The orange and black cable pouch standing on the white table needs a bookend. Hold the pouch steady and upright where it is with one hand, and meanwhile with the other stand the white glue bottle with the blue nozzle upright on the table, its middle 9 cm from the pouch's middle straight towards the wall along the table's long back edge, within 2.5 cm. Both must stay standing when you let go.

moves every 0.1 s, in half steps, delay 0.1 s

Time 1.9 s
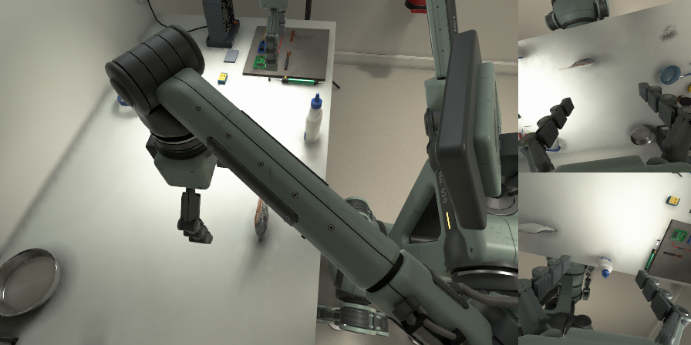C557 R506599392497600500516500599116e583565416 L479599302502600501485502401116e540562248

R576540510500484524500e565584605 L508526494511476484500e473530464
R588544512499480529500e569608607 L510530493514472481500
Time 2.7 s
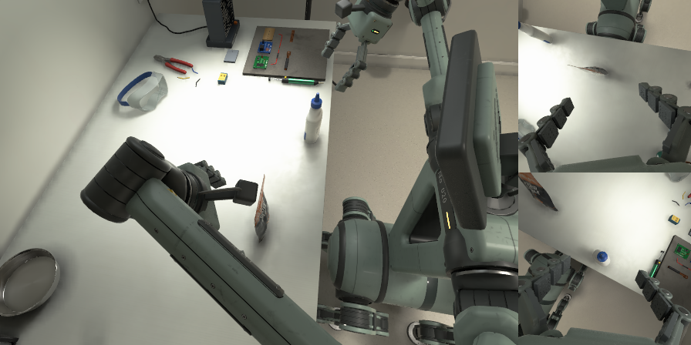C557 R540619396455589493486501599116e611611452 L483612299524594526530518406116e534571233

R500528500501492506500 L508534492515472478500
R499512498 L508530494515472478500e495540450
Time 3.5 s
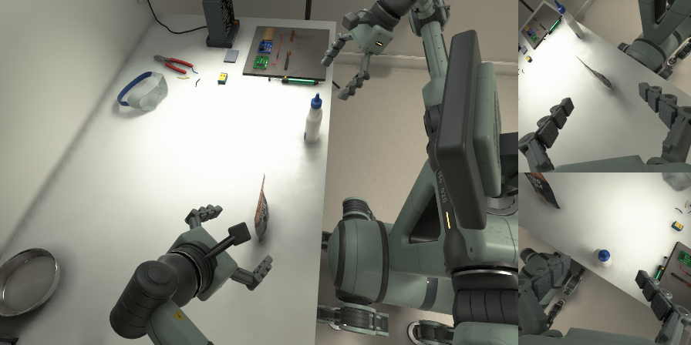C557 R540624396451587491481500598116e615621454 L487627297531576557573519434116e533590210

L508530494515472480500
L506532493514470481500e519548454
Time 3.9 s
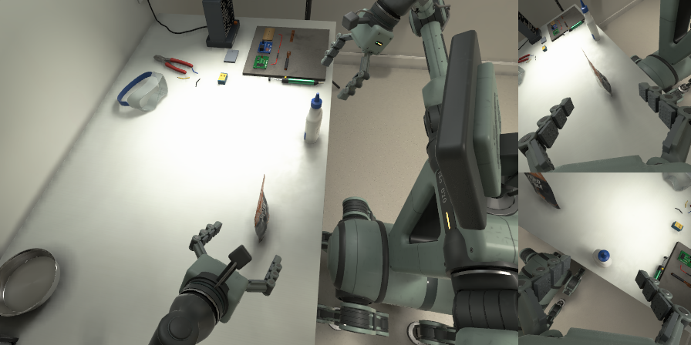C557 R540624396451587491481500598116e615621454 L488634296527564572588513455116e537599200

L506522513514472481500
L506520519514474481500
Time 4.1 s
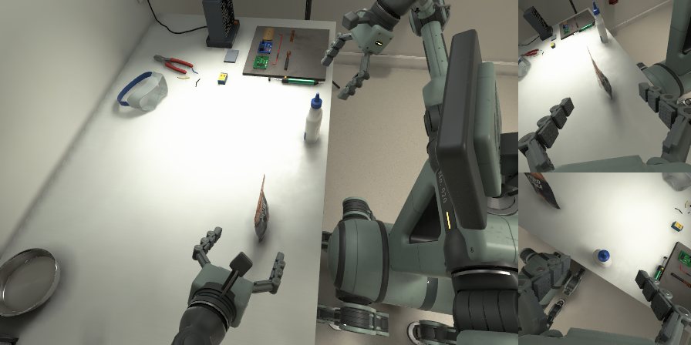C557 R540624396451587491481500598116e615620454 L489637296524558578593509465116e539604195

L504514520511478484500
L503508516506484489500
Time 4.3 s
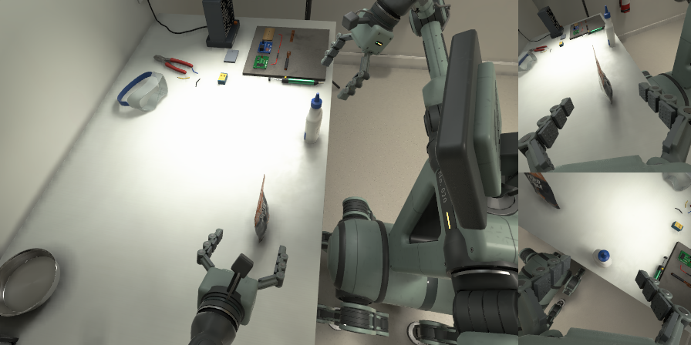C557 R540624396451587491481500598116e615620454 L490639299520553583597503475116e541607193

L502504510504490494500
hold
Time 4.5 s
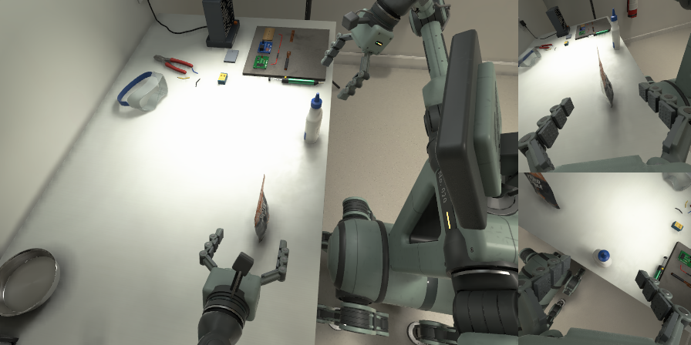C557 R540624396451587491481500598116e615620454 L490639300517551585598500480116e542609192

hold
R500502500498500501460 L498500501500500500460
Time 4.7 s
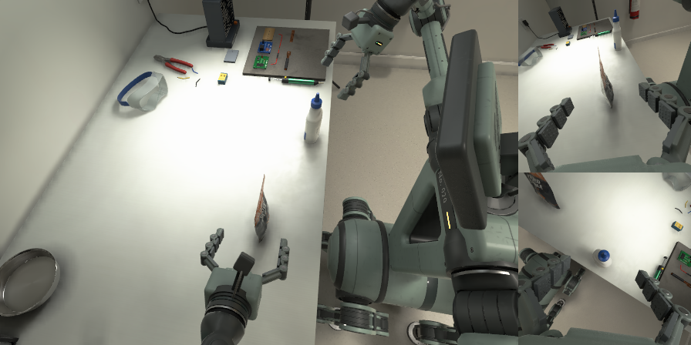C557 R540624396451587491481500598116e615620454 L490639301516550585598500481116e543609191

R497508499498500501460 L500504504500500500460
R493516499500500500460 L501508513500502500460
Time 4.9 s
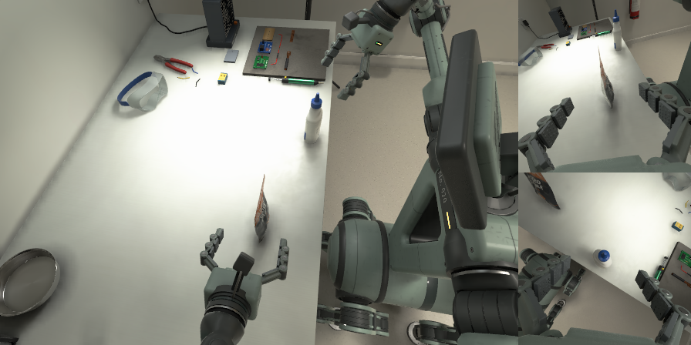C557 R540624396451587490481500598116e615621454 L490640301516550585598500481116e543609191

R487530495 L505514526
R480542494 L508520538500500500460
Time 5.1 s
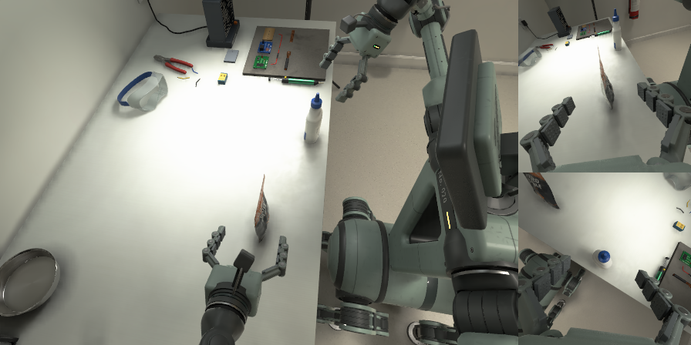C557 R539627395451587491481500598113e615621454 L490641303517550585598500480108e542609192

R478546494499500503460 L508522542500500500460
R479544496499500503460 L507524541500500500461
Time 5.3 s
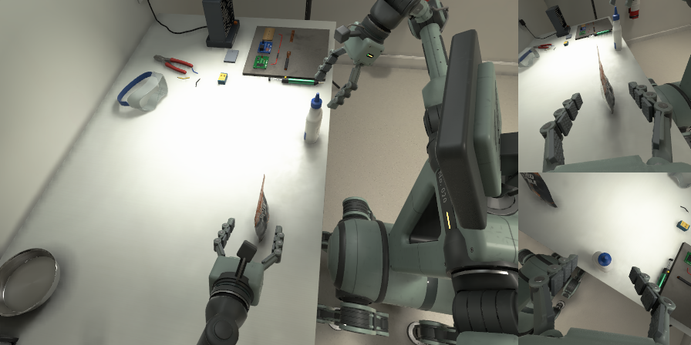C557 R537632395451587491481500598090e615623454 L491643307517550585598500480081e540609193

R483532496500500500467 L505518533
R489520496500500500460 L506514524500500500460
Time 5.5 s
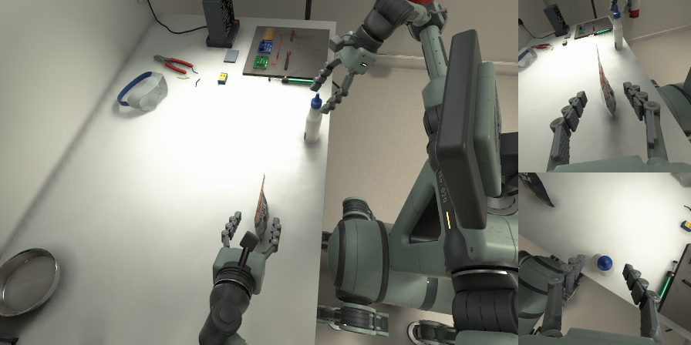C557 R534637394451586490481500598071e616625454 L492646312517550585598500480067e537608195

R495510498500500500460 L504508514500500500460
R498504501500500500471 L501504506500500500470
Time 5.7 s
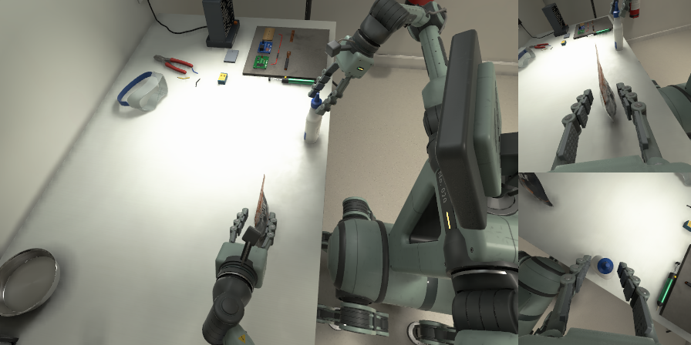C557 R533638394451586490481500598047e615625455 L492647314517550585598500480041e536608196

hold
R500500500
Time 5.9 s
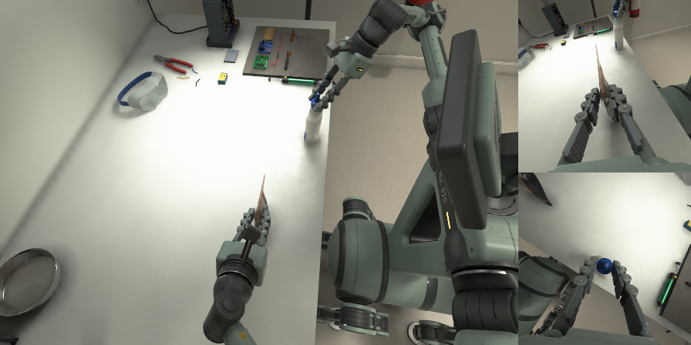C557 R533638394451586490481500598029e615625455 L492647314517550585598500480020e535608197

hold
R500498500500500500494 L500500500500500500497
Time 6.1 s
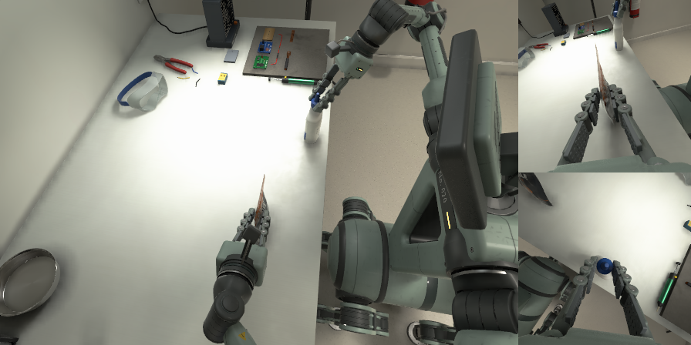C557 R533638394451586490481500598029e615625455 L492647314517550585598500480020e535608197

R500490500
R500478500
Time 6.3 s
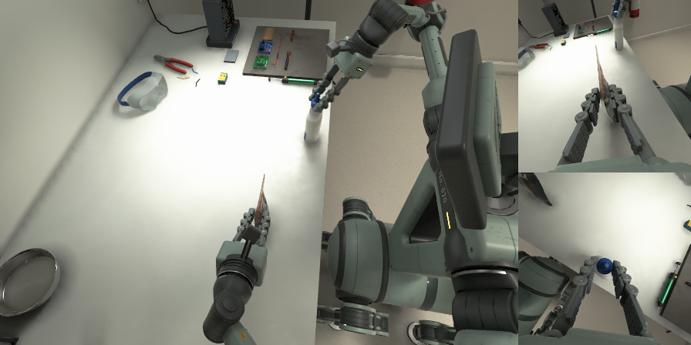C557 R533638394451587490481500598029e615625455 L492647314517550585598500480019e535608197

R500460500
R500446500
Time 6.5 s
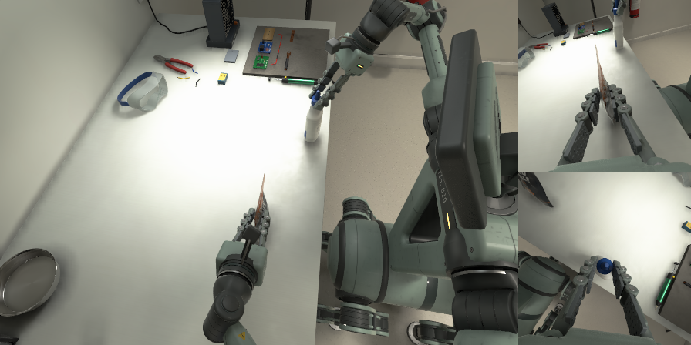C557 R533635394451587490481500598029e615624454 L492647314517550585598500480019e535608197

R500450500
R500464500
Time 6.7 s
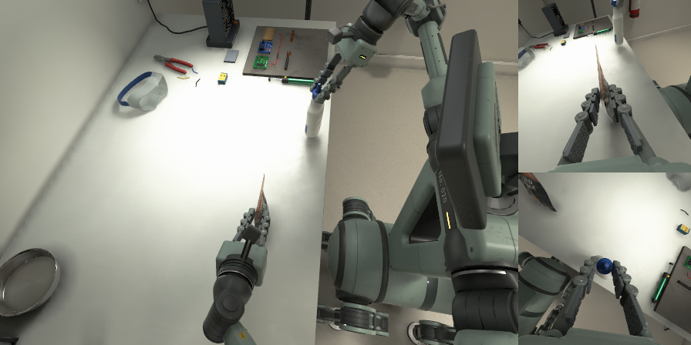C557 R533629394451587490481500598029e613621454 L492647314517550585598500480019e535608197

R500482500
hold
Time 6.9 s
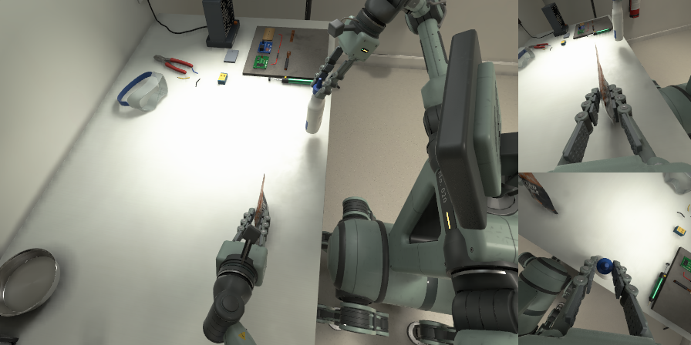C557 R533626394451587490481500598029e611618454 L492647314517550585598500480019e535608197

hold
R493500494
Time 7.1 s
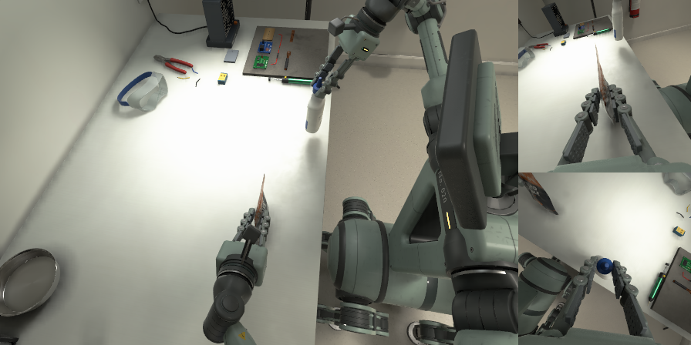C557 R533626394451587490481500598029e611618454 L492647314517550585598500480019e535608197

R482498484
R464498468e473460492
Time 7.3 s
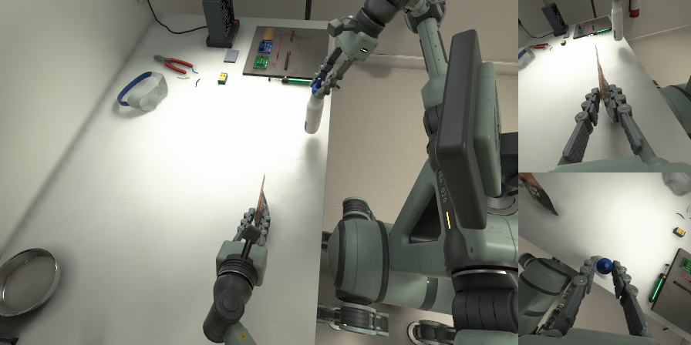C557 R532626393451586490481500598029e611618454 L492647314517550585598500480019e535608197

R446498452
R432498438
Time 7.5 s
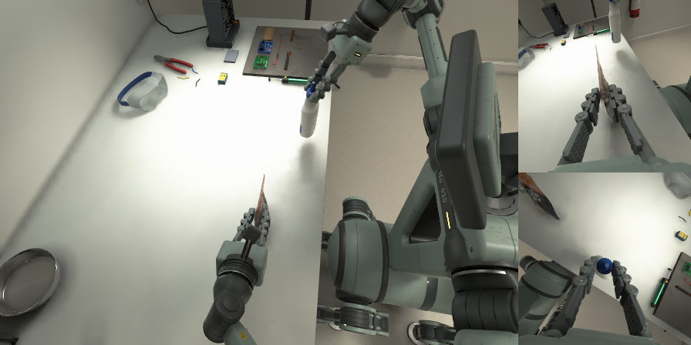C557 R527626389451587490481500598029e608613453 L492647315517550585598500480019e535608197

R425498433
R421498430e423436464
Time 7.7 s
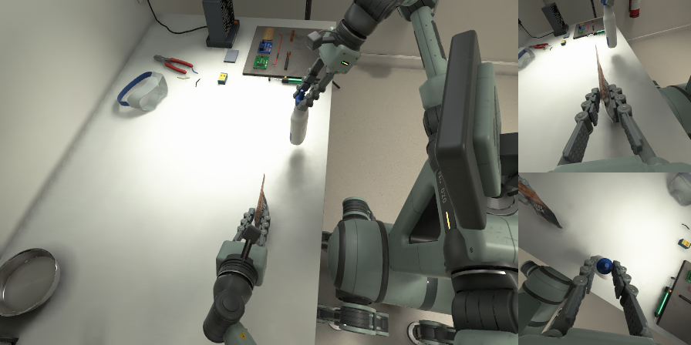C557 R519626382451587491481500598029e600606450 L492647315517550585598500480019e535608197

R421498430e422440457
R421498430e423448453
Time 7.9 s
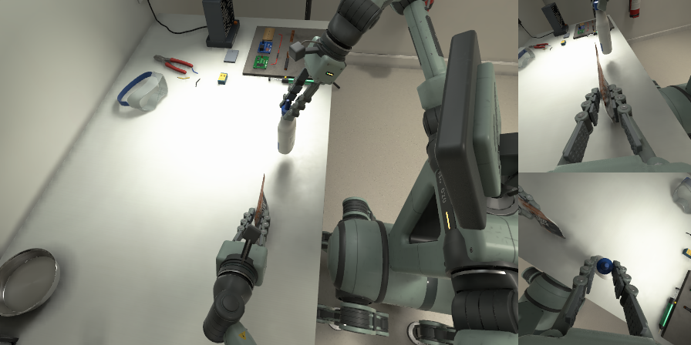C557 R510626374451587491481500598029e591599446 L492647315517550585598500480019e535608197

R422496431499500503500e423456449
R421496430e423462444
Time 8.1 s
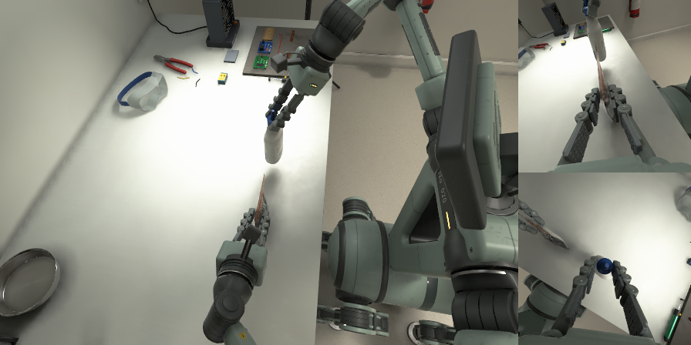C557 R501626366451587491481500598029e582592441 L492647314517550585598500480019e535608197

R421498430e425466439
R426498425e427472434
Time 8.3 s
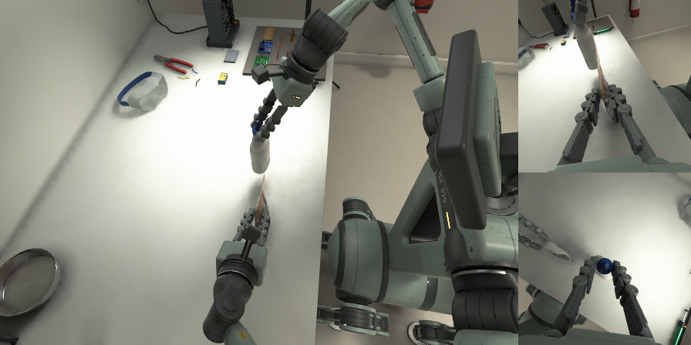C557 R493626358451587491481500598029e573588434 L492647314517550585598500480019e535608197

R431500423e430478430
R442504416e436480428
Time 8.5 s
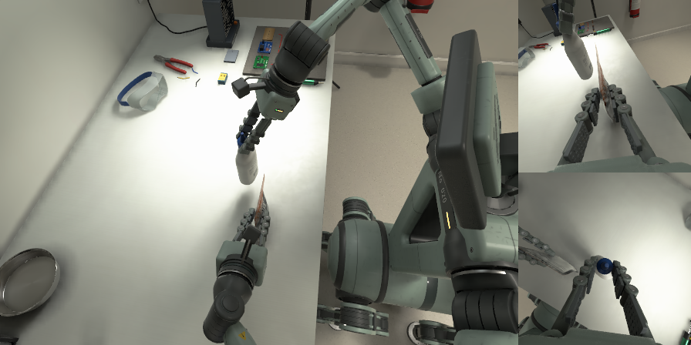C557 R485626350451587491482500598029e565585427 L492647314517550585598500480019e535608197

R453512412e442484427
R467520414e448490431
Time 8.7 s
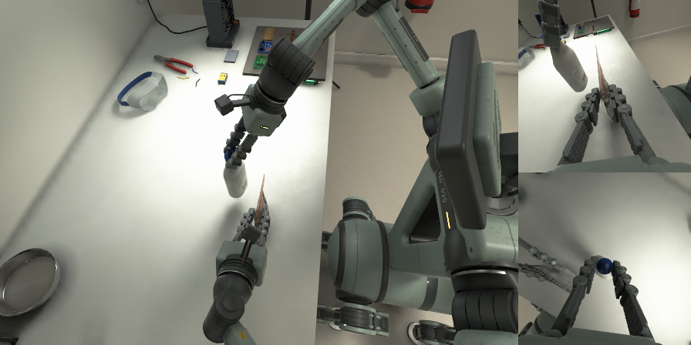C557 R478627341451587491482500598029e558582419 L492647314517550585598500480019e535608197

R476530425e457498442
R484534448e470504461
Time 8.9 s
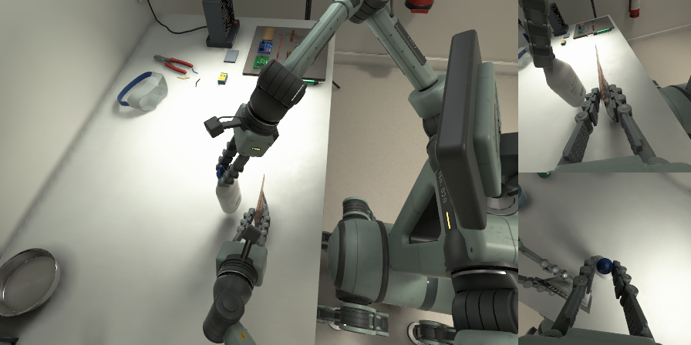C557 R475630331451587491482500598029e552581411 L492647314517550585598500480019e535608197

R492536471e480508480
R497528488
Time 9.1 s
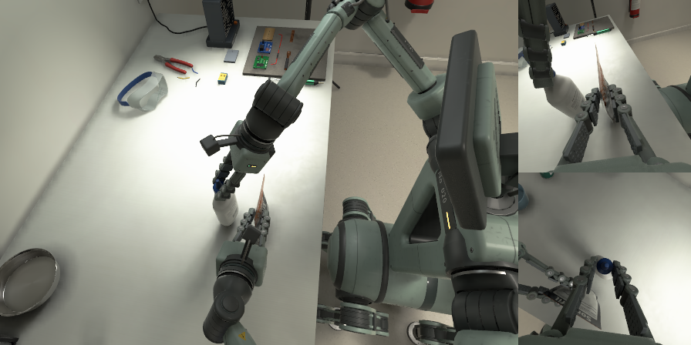C557 R473634326450586491482500598029e548581406 L492647314517550585598500480019e535608197

R501520497
R502512499
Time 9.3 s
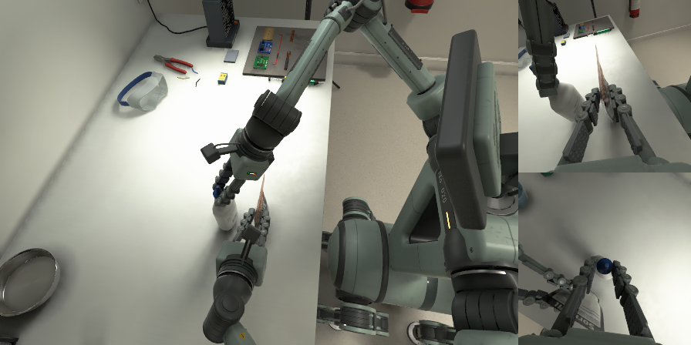C557 R473637326450586491481500598029e547582405 L492647314517550585598500480019e535608197

R500506500
hold
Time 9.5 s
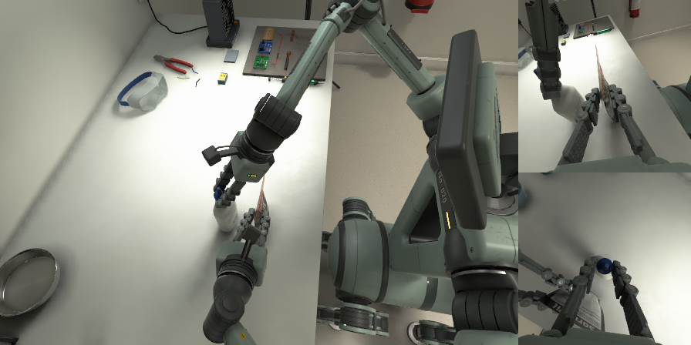C557 R473638325450586490481500598029e546583405 L492647314517550585598500480019e535608197

hold
hold
R500500500500500500527
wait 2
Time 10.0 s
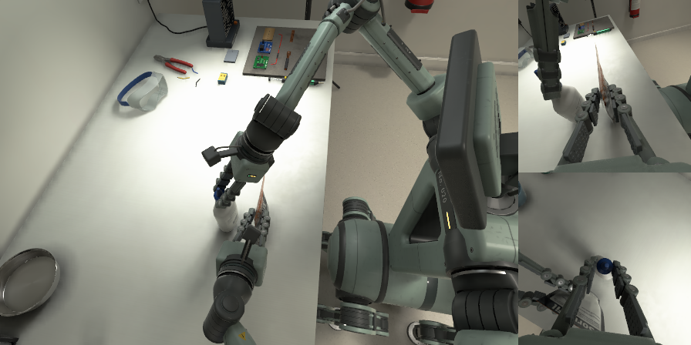C557 R473638325450586490481500598029e546583405 L492647314517550585598500480019e535608197

hold
hold
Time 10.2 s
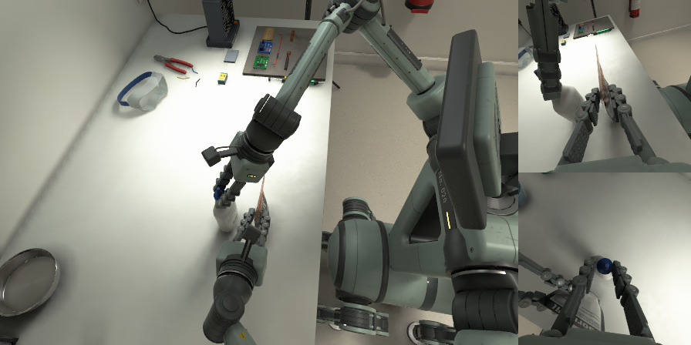C557 R473638325450586490481500598033e546583405 L492647314517550585598500480019e535608197

hold
hold
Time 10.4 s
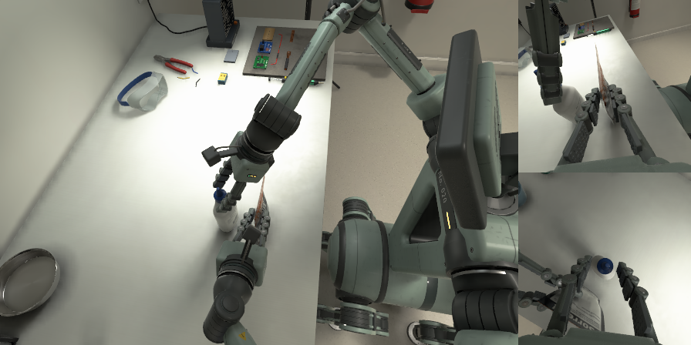C557 R473638325450586490481500598056e546583405 L492647314517550585598500480019e535608197

hold
R503496501
R505490502
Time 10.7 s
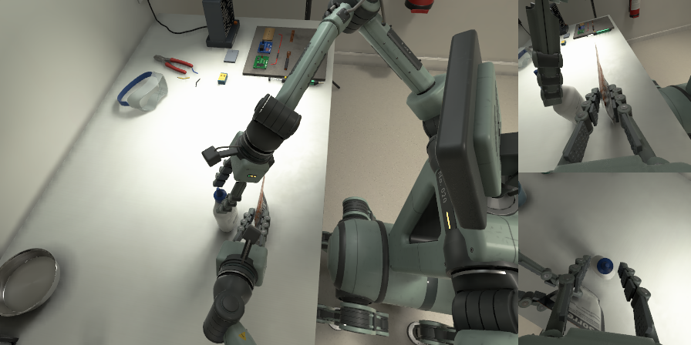C557 R473638325450586490481500598056e546583405 L492647314517550585598500480019e535608197

R510478502
R517464504
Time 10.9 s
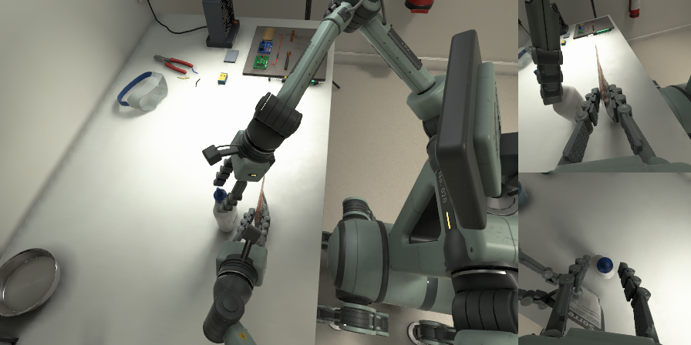C557 R474637326450586490481500598056e547583405 L492647314517550585598500480019e535608197

R526448508 L500500500500500500525
R531436517
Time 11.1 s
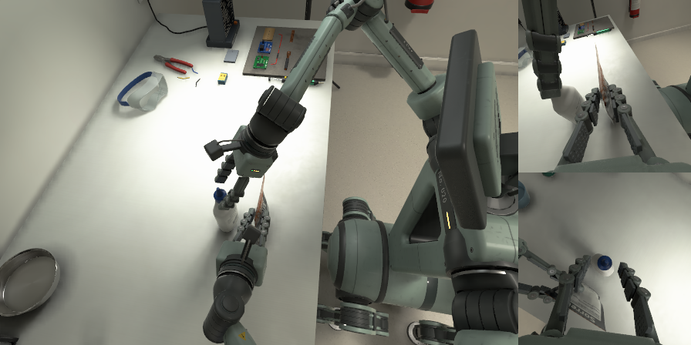C557 R475634326450586490481500598056e548581406 L492647314517550585598500480019e535608197

R534430529500500500540e537478521
R533426540500500500540e542478527
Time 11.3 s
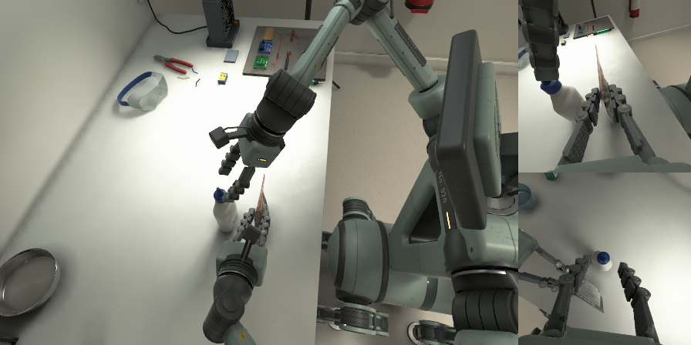C557 R479627328450586490481500598056e551579408 L492647314517550585598500480020e535608197

R529436542502500499540e538486527
R523452533502500499540e529492520 L499498498
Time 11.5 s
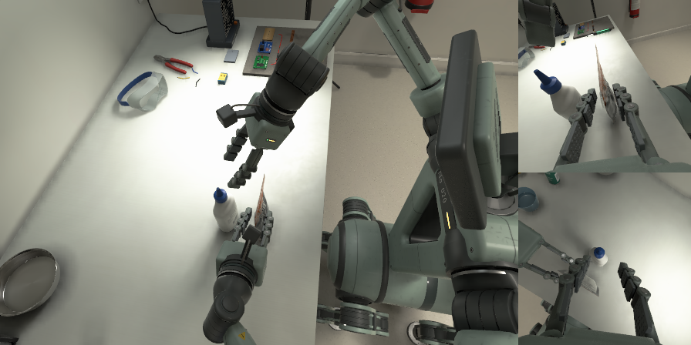C557 R483618332450586490481500598057e556577411 L492647314517550585598500480040e535608197

R513472520499500498540e516496512 L499496492
R505484511500500500537 L497490484
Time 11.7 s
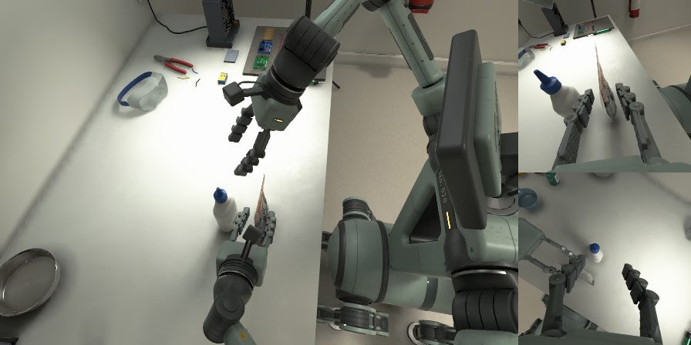C557 R486613336450586490481500598079e559576413 L492647314517550585598500480044e535608197

L493484470
L490474456
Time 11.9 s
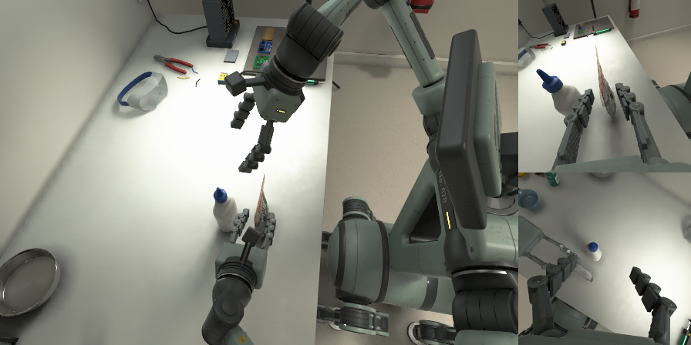C557 R486611338450586490481500598106e561576414 L492646313517550585598500480044e536608196

L489462444500500500540
L486452434500500500540e531498480
